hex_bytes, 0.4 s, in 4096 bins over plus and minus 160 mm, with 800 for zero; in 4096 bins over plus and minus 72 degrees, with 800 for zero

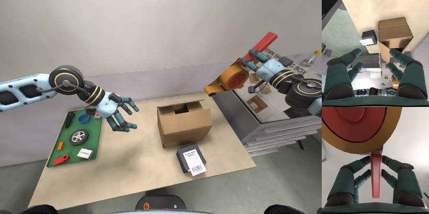R 360 238 462, -23 1 97, -84 -50 -19, 15, tips 18 -14 130, 19 17 131, -19 17 131, -19 -14 131. L -111 367 253, 57 82 1, -3 1 100, 60, tips 19 38 131, 19 -38 131, -19 -38 131, -19 38 131. Base. Head 0 50. Camera 730, 0 76 65, 100 0 0

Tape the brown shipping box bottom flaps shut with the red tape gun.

98C8287818117F064DFFF800800800800800800800800800800800800566B6EBE679B802777773800800800800800800800800800800800800800800800800800
